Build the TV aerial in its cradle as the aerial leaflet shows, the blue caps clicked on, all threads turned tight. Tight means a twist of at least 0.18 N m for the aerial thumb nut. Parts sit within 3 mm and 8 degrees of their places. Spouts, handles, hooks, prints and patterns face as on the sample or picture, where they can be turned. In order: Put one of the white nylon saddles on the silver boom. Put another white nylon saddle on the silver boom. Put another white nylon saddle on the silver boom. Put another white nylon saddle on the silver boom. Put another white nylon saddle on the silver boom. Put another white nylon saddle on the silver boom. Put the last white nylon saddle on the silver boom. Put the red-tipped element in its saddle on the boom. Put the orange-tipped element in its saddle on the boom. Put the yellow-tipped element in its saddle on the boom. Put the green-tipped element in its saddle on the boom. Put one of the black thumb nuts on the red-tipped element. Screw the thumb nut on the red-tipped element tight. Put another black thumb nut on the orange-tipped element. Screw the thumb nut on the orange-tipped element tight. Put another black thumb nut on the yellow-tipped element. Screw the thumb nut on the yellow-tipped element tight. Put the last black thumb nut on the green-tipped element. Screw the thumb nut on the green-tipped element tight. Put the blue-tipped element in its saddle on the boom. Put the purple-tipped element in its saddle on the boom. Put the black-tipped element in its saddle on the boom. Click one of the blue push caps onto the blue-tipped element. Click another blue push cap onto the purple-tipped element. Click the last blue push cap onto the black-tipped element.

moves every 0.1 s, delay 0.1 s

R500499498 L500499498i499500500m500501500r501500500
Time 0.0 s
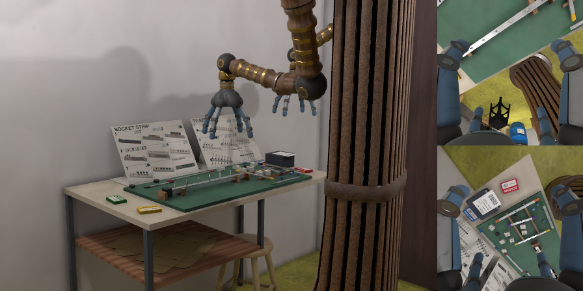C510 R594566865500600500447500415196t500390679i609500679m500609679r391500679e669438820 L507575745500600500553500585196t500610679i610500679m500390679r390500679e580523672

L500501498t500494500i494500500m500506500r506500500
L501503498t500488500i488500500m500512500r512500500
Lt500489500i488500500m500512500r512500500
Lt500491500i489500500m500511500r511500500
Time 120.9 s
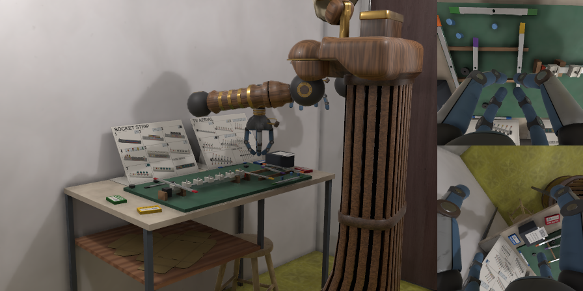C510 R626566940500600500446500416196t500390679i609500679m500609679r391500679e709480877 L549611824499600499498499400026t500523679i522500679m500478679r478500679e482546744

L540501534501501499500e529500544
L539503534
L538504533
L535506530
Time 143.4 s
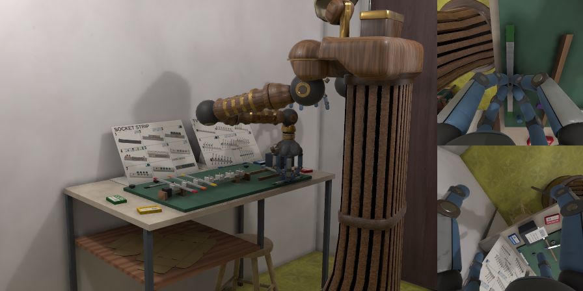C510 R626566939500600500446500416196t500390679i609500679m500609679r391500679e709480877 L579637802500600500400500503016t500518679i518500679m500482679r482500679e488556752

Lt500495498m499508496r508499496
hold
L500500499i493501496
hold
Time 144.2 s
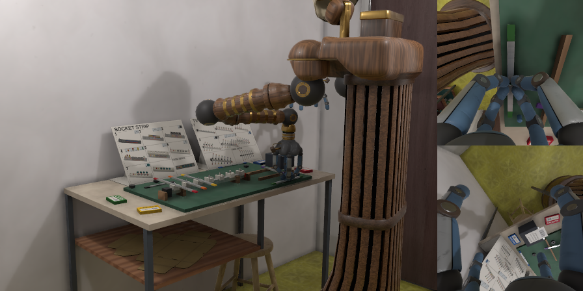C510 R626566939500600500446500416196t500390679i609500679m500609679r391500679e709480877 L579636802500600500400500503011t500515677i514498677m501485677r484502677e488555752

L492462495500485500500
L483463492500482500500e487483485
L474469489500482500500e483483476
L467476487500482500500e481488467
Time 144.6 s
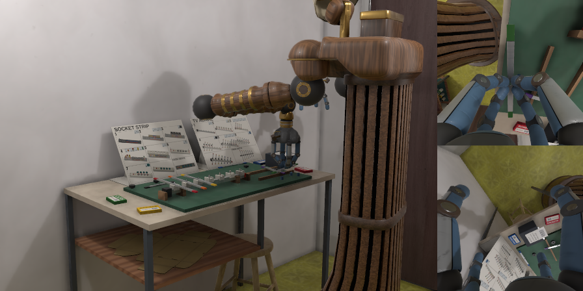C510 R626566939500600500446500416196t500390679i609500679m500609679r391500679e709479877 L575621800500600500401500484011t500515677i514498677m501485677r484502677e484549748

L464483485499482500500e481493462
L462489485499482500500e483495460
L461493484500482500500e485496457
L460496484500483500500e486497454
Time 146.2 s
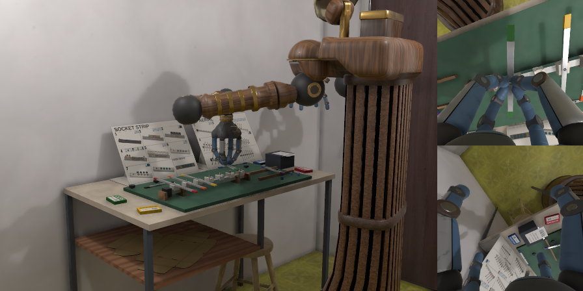C510 R626566939500600500446500416196t500390679i609500679m500609679r391500679e709480877 L505613774501600500470501405011t500515677i514498677m501485677r484502677e473546674

L466508486500484500500
L474508489500488500500
L483506493500492501500
L491503496
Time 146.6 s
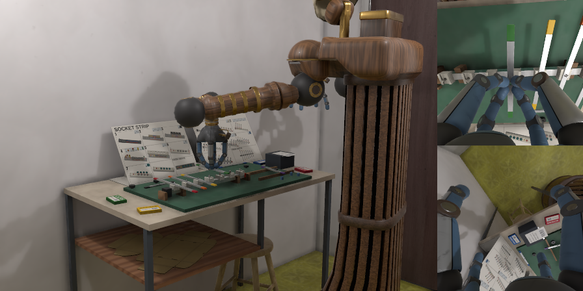C510 R626566939500600500446500416196t500390679i609500679m500609679r391500679e709480877 L491616768501600500493500400011t500515677i514498677m501485677r484502677e475547665

L498500498500499501500
hold
hold
L500500499
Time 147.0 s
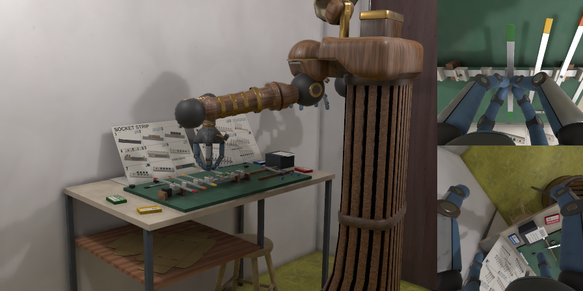C510 R626566939500600500446500416196t500390679i609500679m500609679r391500679e709480877 L488617767500600500497500400011t500515677i514498677m501485677r484502677e476547664

L500502498
L501504498
L502505498
L501505498500501500500
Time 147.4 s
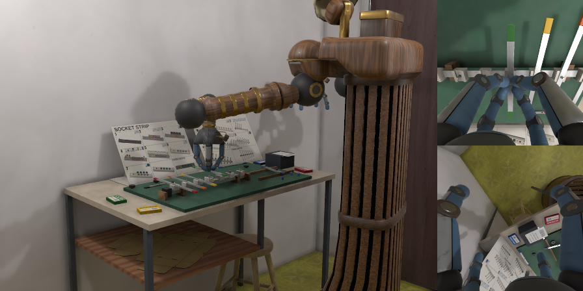C510 R626566939500600500446500416196t500390679i609500679m500609679r391500679e709480877 L488618767500600500497500400011t500515677i514498677m501485677r484502677e476548664

L500505498
L500505499
L500505499
L501505499
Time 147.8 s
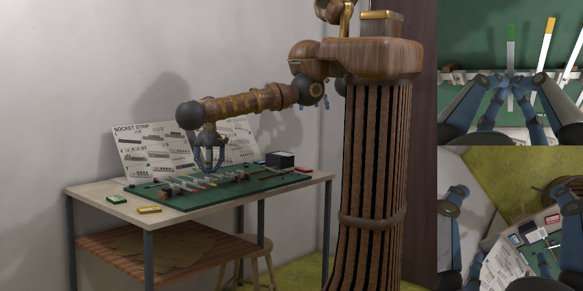C510 R626566939500600500446500416196t500390679i609500679m500609679r391500679e709480877 L488621767500600500496500400011t500515677i514498677m501485677r484502677e476549664

L501505499
L501505499
L500505498
L500504498i495502497m499506497r507498497
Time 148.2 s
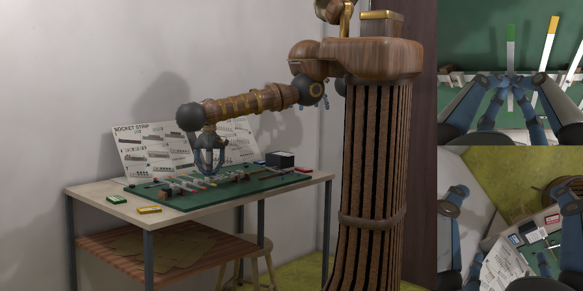C510 R626566939500600500446500416196t500390679i609500679m500609679r391500679e709480877 L489623767500600500496500400011t500515677i514498677m501485677r484502677e476551664

Lt500501500i500502499m499500499r501498499
Lt500507501i507502501m499493501r494498501
Lt500509501i510502501m498490501r491498501
Li510501502m499491502r491499502
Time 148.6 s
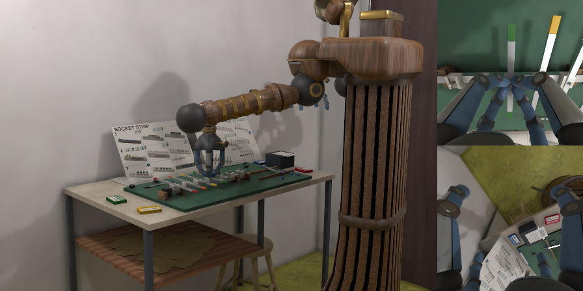C510 R626566939500600500446500416196t500390679i609500679m500609679r391500679e709480877 L489624767500600500496500400012t500516677i514498677m502485677r484502677e476551664

Lr495499501
hold
hold
L500499499500495500500
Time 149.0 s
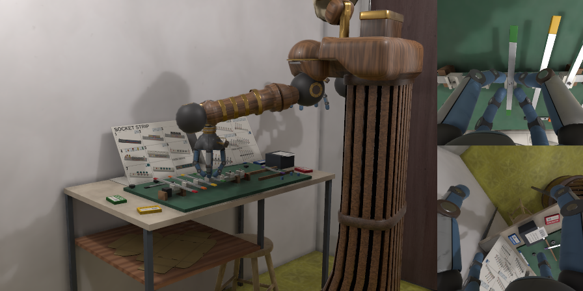C510 R626566939500600500446500416196t500390679i609500679m500609679r391500679e709480877 L489624767500600500496500400029t500524678i525500679m500475679r475500679e476551664

L500497499500492500500
L500489499500494500500
L498481500t500503501i503500500m500497500r497500500e497489502
L486475504500497500500e495483506
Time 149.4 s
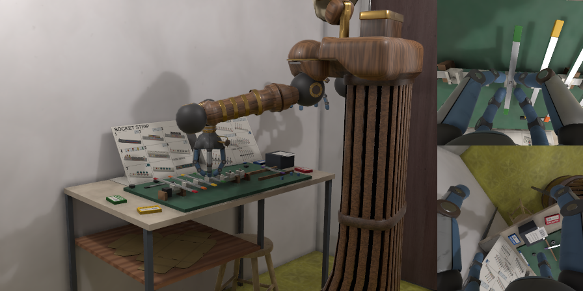C510 R626566939500600500446500416196t500390679i609500679m500609679r391500679e709480877 L488622767500600500504500400030t500524678i525500679m500475679r475500679e476551664

L473473510500495500500t500503500e494483510
L461479515500494500500e494488514
L454488518500493500500e494491518
L451494518500493500500e494493522
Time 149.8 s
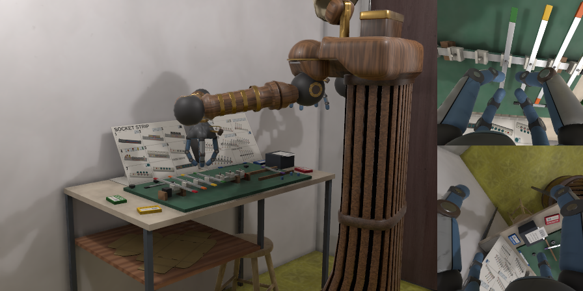C510 R627566939500600500446500416196t500390679i609500679m500609679r391500679e709480877 L480613771500600500509500400035t500528679i528500679m500473679r473500679e474544667

L451496518501493501500e495495522
L452499518501493501500e496499523
L452501519501493501500e496499527
L451504519500493501500e496498531
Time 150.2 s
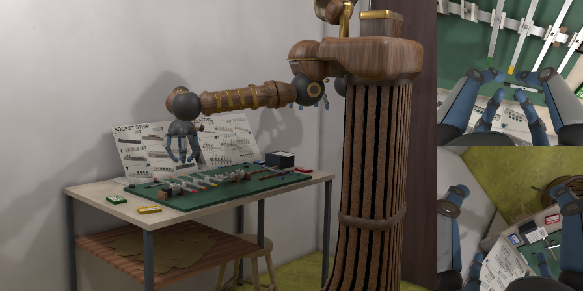C510 R626566939500600500446500416196t500390679i609500679m500609679r391500679e709480877 L456610780501600500521500402036t500528679i528500679m500472679r472500679e472542677

L452506518500493502500e497500532
L457508516501494502500e498501530
L463509514501495502500
L473508509500496502500
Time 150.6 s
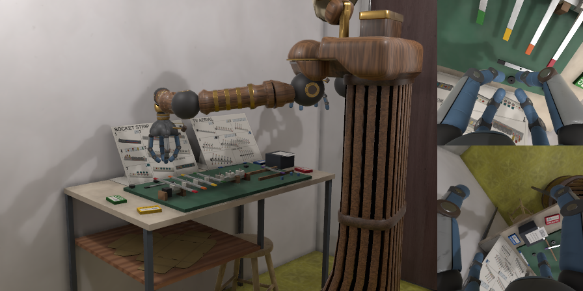C510 R626566940500600500446500416196t500390679i609500679m500609679r391500679e709480877 L435613788501600500531499405036t500528679i528500679m500472679r472500679e470541690

L483507505500497501500
L492505502
hold
hold
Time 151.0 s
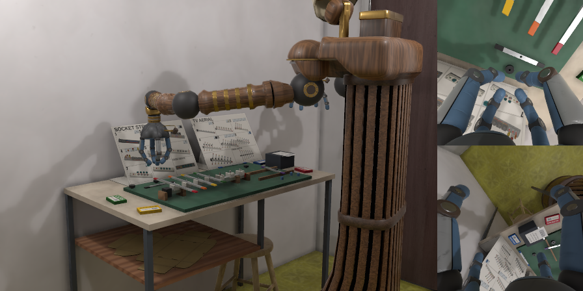C510 R626566939500600500446500416196t500390679i609500679m500609679r391500679e709480877 L426616792501600499535499406036t500528679i528500679m500472679r472500679e470543697

L500499498501500501500
hold
L500501499
L501510499
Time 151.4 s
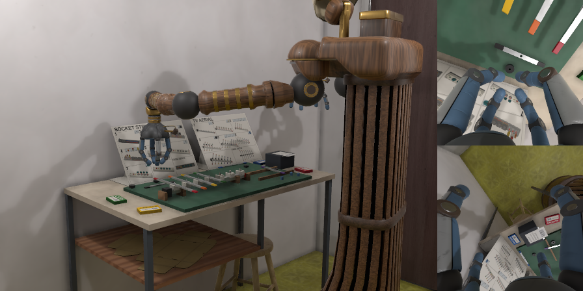C510 R626566939500600500446500416196t500390679i609500679m500609679r391500679e709480877 L426616792500600500535500406036t500528679i528500679m500472679r472500679e470543696

L501520499
L500528499e502513506
L500532499e502514508
L501530499e503515506
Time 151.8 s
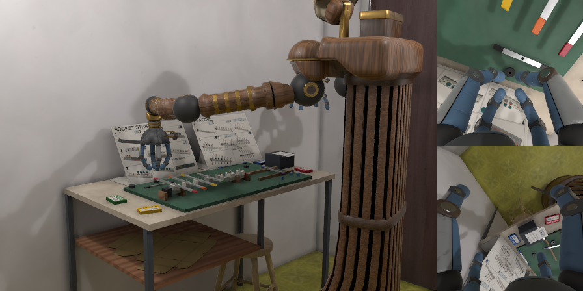C510 R626566939500600500446500416196t500390679i609500679m500609679r391500679e709480877 L426624792500600500535500406036t500528679i528500679m500472679r472500679e471547697

L501524499
L501517498
L501511499t500498500i497500500m500503500r503500500
L500506499t500492500i491500500m500508500r509500500
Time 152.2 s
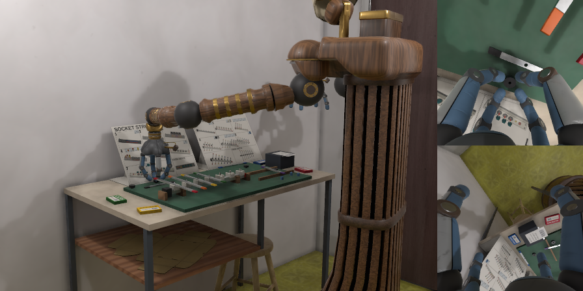C510 R626566939500600500446500416196t500390679i609500679m500609679r391500679e709480877 L426635792500600500535500406036t500528679i528500679m500472679r472500679e472552698

L500503499t500488500i488500500m500512500r512500500
Lt500496500i497500499m500503499r503500499
Lt500498498i494500496m500507496r507500496
Lt500493494i487500491m500513491r513501491
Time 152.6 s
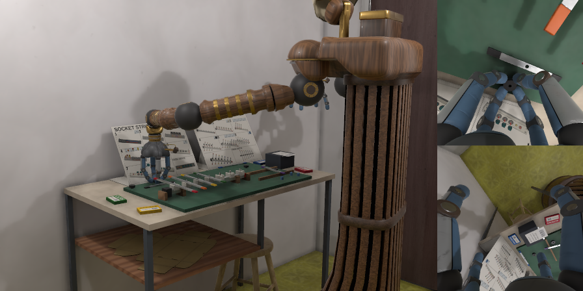C510 R626566939500600500446500416196t500390679i609500679m500609679r391500679e709480877 L426637792500600500535500406023t500521680i521500680m500478680r479500680e472553699

Lt500489493i482500490m500517490r517501490
L501497498t500490494i484499491
L501490498
L501480498500499500500m499515492
